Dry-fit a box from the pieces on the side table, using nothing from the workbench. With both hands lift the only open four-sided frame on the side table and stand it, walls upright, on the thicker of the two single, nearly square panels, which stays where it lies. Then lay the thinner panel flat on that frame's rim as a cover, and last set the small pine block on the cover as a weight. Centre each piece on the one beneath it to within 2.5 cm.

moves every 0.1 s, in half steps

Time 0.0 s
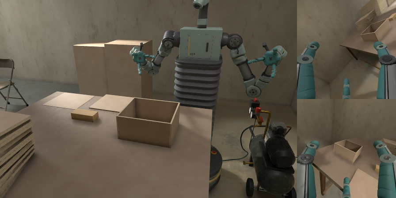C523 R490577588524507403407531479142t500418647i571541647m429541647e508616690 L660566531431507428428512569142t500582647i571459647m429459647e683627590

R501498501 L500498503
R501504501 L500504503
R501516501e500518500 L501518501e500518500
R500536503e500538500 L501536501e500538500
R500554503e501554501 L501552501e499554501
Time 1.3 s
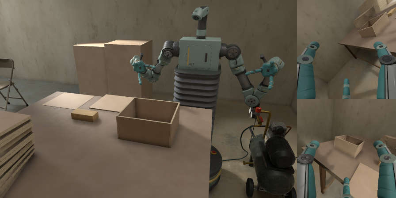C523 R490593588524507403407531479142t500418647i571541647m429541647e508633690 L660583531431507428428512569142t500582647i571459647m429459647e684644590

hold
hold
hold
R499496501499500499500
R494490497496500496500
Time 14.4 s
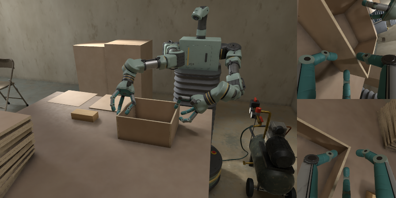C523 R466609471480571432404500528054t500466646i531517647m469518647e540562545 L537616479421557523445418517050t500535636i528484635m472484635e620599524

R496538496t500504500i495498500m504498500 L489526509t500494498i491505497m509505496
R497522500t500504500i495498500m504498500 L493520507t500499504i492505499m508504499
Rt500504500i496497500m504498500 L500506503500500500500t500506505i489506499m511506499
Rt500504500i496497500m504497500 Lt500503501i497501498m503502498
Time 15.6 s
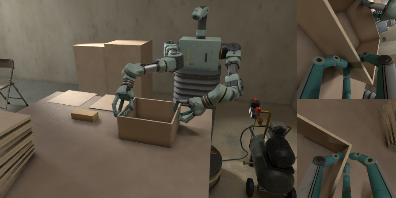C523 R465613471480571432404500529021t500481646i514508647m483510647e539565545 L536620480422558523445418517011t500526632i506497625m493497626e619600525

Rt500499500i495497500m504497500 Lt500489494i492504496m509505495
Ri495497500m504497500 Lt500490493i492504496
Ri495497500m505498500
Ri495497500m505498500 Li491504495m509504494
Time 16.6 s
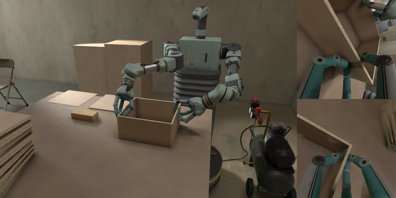C523 R465613471480570432404500529005t500481646i505502647m493503647e539565545 L536619480422558523445419517011t500526633i506498626m493497626e619600525

Rt500503500i498500499m504498499
Rt500502500i494498497m507497497
Rt500510495i483492489m517491489
Rt500518490i474486479m526486479
Rt500520489i471485476m529485476
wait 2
R502478504 L503478503
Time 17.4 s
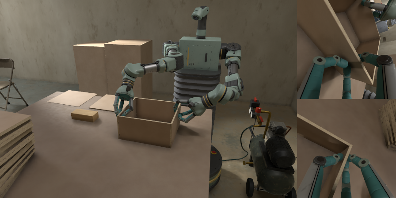C523 R465613471480571432404500529002t500483645i505501647m495501647e539565545 L536619480422558523445419517011t500526633i506498626m493497626e619600525

R500460503 L503460503
R500446503 L502446504
R502448504 L503446506
R503462506 L503460506
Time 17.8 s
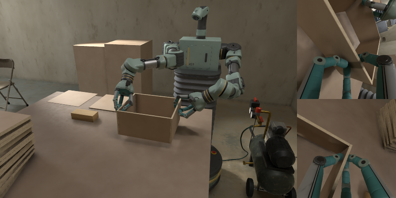C523 R465606470480571432404500529002t500483645i504501646m495501647e539561545 L536612479422558523444419517011t500526633i506498626m493497627e619597524

hold
hold
hold
R491492524 L492490523e489514512
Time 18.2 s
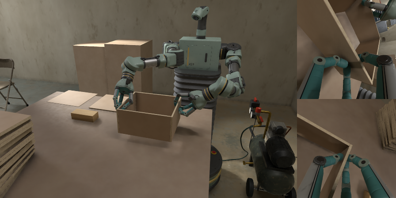C523 R465605470480571432404500529002t500483645i504501646m495501647e539560545 L536611479422558523444419517011t500526633i506498626m493497627e619596523

R481486547 L481486547
R468480573 L469480575
R458480589 L461478589500498503500
R454480597 L456476598e489538520
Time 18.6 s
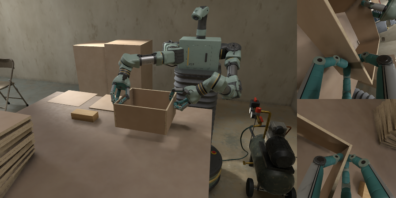C523 R459602483480570432404500529002t500483645i504501646m495501647e539557546 L530608492422558523445418517011t500526633i506498626m493497627e618603527

R452480600 L453480601
R450482598 L453478598
R449480597 L450482598e474520519
R449482597 L449482597
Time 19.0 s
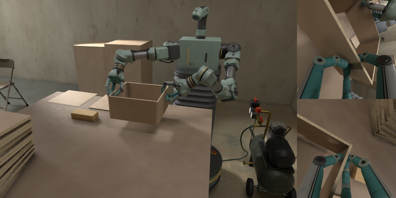C523 R450600500480570432404500529002t500483645i504501646m495501647e533552546 L521606509422558522445418517011t500526633i506498626m493497627e615609531

R447484596 L449484597e474510517
R447488596 L449484597e471508517
R444488593 L446486594e469500513
R441490593 L444490593e465498514
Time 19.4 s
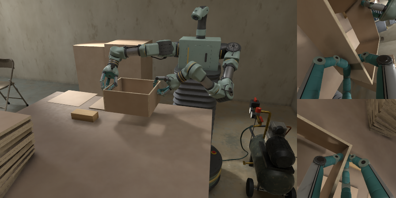C523 R440598517480570432404500529002t500483645i504501646m495501647e523547548 L510604526422558522444419517011t500526633i506498626m493497627e610611534

R440492592 L441490590e462494514
R437494589 L440492589e464486510
R436496588500498500500 L437496586e465476503
R434500583 L435500585e461474504
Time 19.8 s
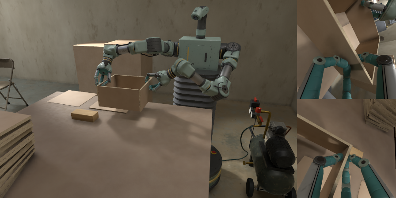C523 R428598533480571432404500528002t500483645i504501646m495501647e508544553 L498604542422558523444419517011t500526633i506498626m493497627e604609536

R433504582 L433504582e456470506
R430506579 L433504582e452466508
R430506579 L431504581e452458508
R432508576 L434508578e451460512
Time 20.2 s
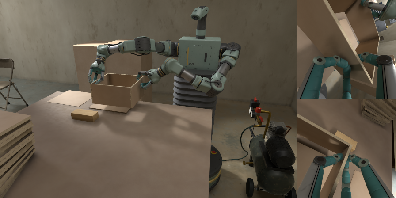C523 R414600547481571432404500528002t500483645i504501646m495501647e492544560 L485606557422558523444419517011t500526633i506498626m493497627e596602537

R439510572 L441512570t500489492e453466516
R457520553 L460522550e467478513
R476526532 L477526528
R495520512 L496520510
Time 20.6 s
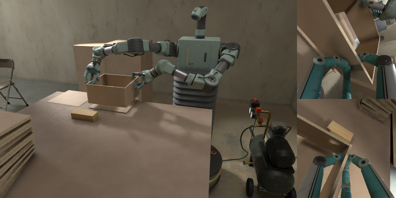C523 R406605555481571432404500528002t500483645i504501646m495501647e482547567 L477610565422558523444419517011t500526633i506498626m493497627e589597539

R502508504 L504508501
hold
L504494501
hold
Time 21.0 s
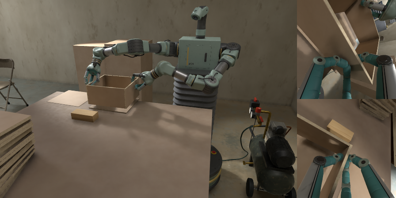C523 R407606555480571432404500528002t500483645i504501646m495501647e481548567 L477611565422558523445418516011t500526633i506498626m493497627e589599539

L503496503
R503502503 L504502501
R504510501 L507510501
R506516503 L508516500501500501500
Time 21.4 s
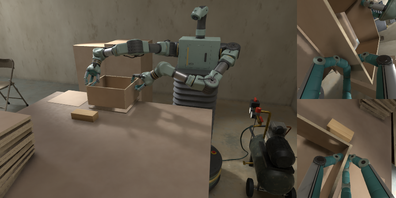C523 R406607555481571432404500528002t500483645i504500646m495501647e481549567 L477613565422558523445418516011t500526633i506498626m493497627e590599540

R506518503500502500500 L507518501
R504518504 L507516501
R506516503 L507516501
hold
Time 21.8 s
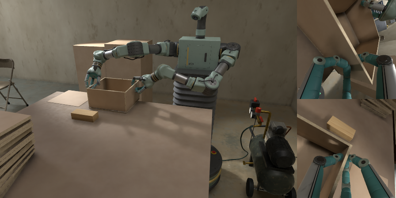C523 R407611556480571432404500529002t500483645i504500646m495501647e481552567 L478617565422558523444419516011t500526633i506498626m493497627e591602540

R503500503
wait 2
R503496503t500515493i478489484m522489484 L503496503t500490493i492504495m509504494
Rt500505498i492496496m508496496 Lt500494500i500499504m501500504
Rt500499500i501500500m499500500 Lt500508510i518488516m483489516
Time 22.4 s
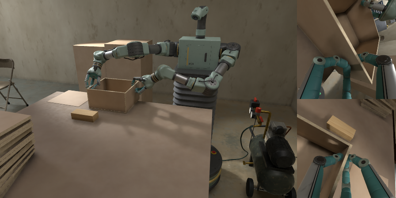C523 R407612556480571432404500529004t500482646i505501647m494502647e481552567 L478617565422558523445418516011t500526635i506497628m493496628e591602540

Rt500498500i501501500m498501500 Lt500520513i530482518m471483518
Rt500497500i502501499m498501499 L501500501500500500500t500520509i532482514m468482514
Rt500496500i503500499m497500499 Lt500512503i531483507m469483507
Rt500488500i518510498m483509498 Li524488504m483491503
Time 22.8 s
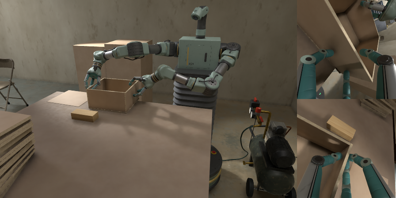C523 R407612556480571432404500529012t500478646i509504647m490504647e481552567 L478617565422558523445418516081t500546647i543475646m457475647e591602540

Rt500484501i525514498m476514498 Lt500500499i515493502m496498501
Rt500489500i518512499m483512499 Lt500501500i498502500m504502500
Rt500497501i507505501m493506501 Li491505499
Rt500503500i500501501m500501501 Li491505499
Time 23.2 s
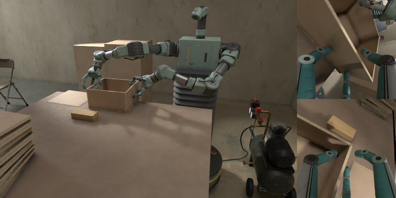C523 R407612556480571432404500529050t500466647i528516646m472516646e481552567 L478617565422558523445418516082t500547646i544475647m458476647e591602540

Rt500504500 Li495503500m502501500
hold
Li498501500
hold
L503496503
L506496503
Li498501500
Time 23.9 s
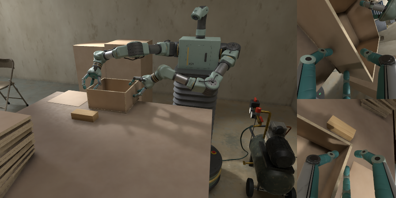C523 R407612556480571432404500529047t500469646i527516646m473516646e481552567 L478617565422558523445418516079t500547647i541476647m459476647e591602540

R504494501 L507496501i499500500
L507494501
hold
R504494501 L506494500i501500500
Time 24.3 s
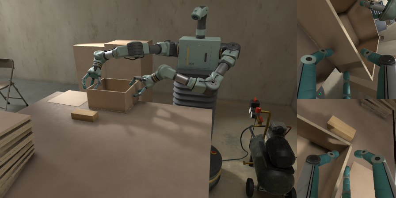C523 R407611556480571432404500529047t500469646i527516646m473516646e481552567 L478617565422558523445418516078t500547647i540476647m459476647e591602540

R503492503 L504492501
R503476506 L507478501
R503458508 L510460501
R506442511 L513444498
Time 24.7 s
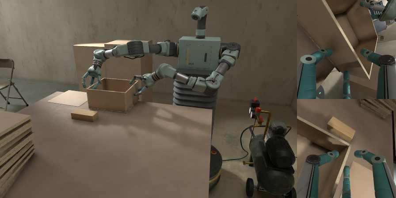C523 R407609556480571432404500529047t500469646i527516646m473516646e481550567 L479614564422558523445418516078t500547647i541477647m459476647e592601539

R508436512 L517440496
R509434517499498501500 L531440487
R509436525496496504500 L549448477
R520448552491490513500 L573462462500498503500
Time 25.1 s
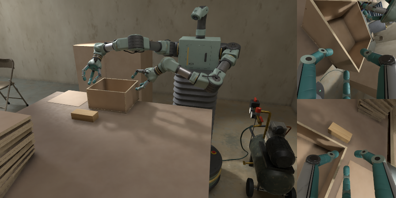C523 R408598559480570431404500528047t500469646i527516646m473516646e482542568 L484604562422558523445418516078t500547647i541477647m459476647e594595534

R533464579485484522500 L593474450500496503500
R542476599480480528500 L605482442500496503500
R544482606477476531500 L607484441500496503500
R543484607476476532500 L605484442e601514468
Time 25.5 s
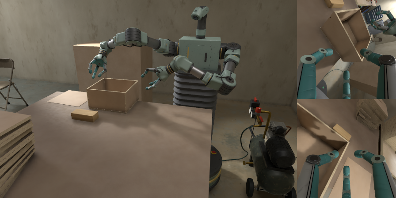C523 R414592574478559422402487518047t500469646i527516646m473516646e477533577 L501600552420556521446417515078t500547647i541477647m459476647e611595526

R543486607479476532500 L605486442501496501500e601512473
R544486606479476532500 L605486442501496501500
R544484606479476532500 L605486439500496503500
R540488605477476533500e443472635 L605486439500498503500
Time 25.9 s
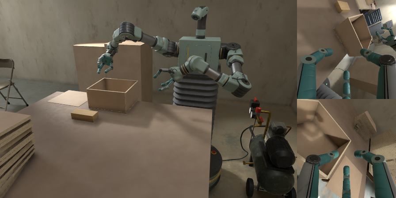C523 R422590593480543412405469506047t500469646i527516646m473516646e466527595 L519598541419555519447416513078t500547647i541477647m459476647e630597521

R532494603477478533500e448478648 L605484442500498503500
R522510600479482535500e452496652 L604484443500496503500
R508524595477488536500e455518646 L600486445
R494542587478494539500e459542639 L582490453501498501500
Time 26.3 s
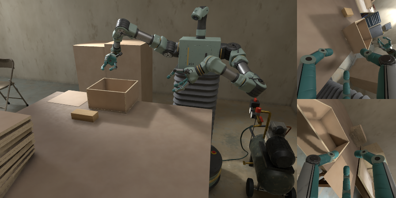C523 R426591610483526405414450502047t500469646i527516646m473516646e457525623 L538596531417553517448415512078t500547647i541477647m459476647e649597521

R480554577478500539500e463564635 L561492464501498501500
R466572566480506539500e468586623 L535494480
R453582557480512539500
R444590549480516539500
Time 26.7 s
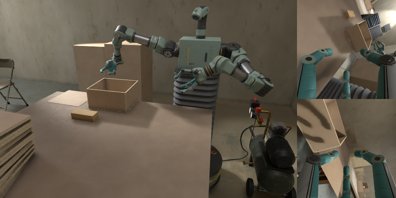C523 R420602623477508403429431511047t500469646i527516646m473516646e451539646 L546595526417553517448415511078t500547647i541477647m459476647e657596521

R440592545482518538500
R439592539483518539500
R440586532487520540500 L504498501
R441578522493520540500
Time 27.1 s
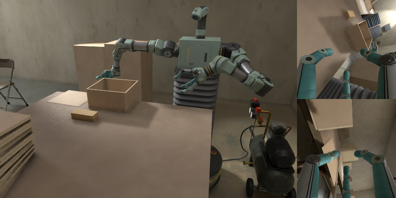C523 R408619630467490406449418526047t500469646i527516646m473516646e450563660 L545595526417553517448415511078t500547647i541477647m459476647e657596521

R441570514499520540500
R443560502504520539500
R446550491510522539500
R451540479514522538500
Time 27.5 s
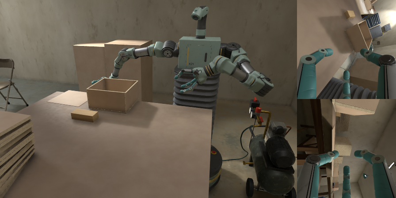C523 R397631631460482410475408530047t500469646i527516646m473516646e454581668 L546595526417553517448415511078t500547647i541477647m459476647e657596521

R455532472518520536500
R458526469520520535500e511542500
R462522470521518533500e510538498
R469518477517516526500
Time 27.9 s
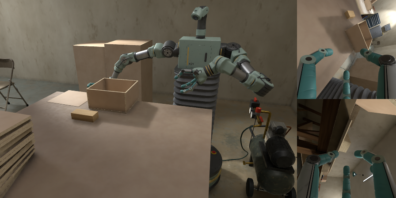C523 R389637625453482414499402521047t500469646i527516646m473516646e456590668 L546595526417553517448415511078t500547647i541477647m459476647e657596521

R480512484512512519500
R488504492506506511500
hold
R500496500501500501500
